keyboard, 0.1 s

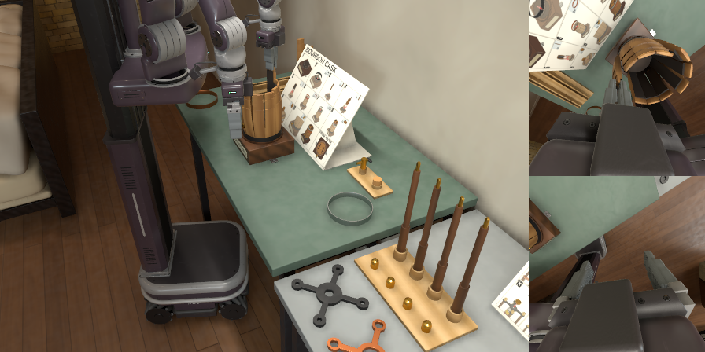R -92 575 987, 0 100 0, 4 0 -100, 94. L 0 618 1430, -1 100 0, -60 0 -80, 6. Base. Camera 1684, -2 60 80, 100 4 0

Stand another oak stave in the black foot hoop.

L> f1 s2 x6
